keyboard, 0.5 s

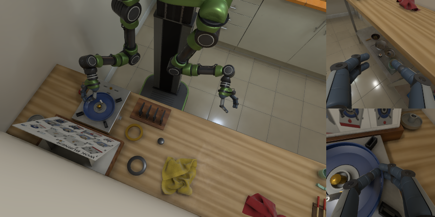R -419 1109 521, -43 74 -52, -84 -11 53, 0, tips 0 -8 144, 12 5 144, -12 11 146. L 487 1148 497, 42 57 -70, -86 0 -51, 50, tips 0 34 145, 12 -33 147, -12 -33 147. Base. Camera 1190, 4 92 39, 100 -4 0

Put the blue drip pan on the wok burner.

R> z80 thumb 0 -42 2 index 0 45 1 middle 0 39 0
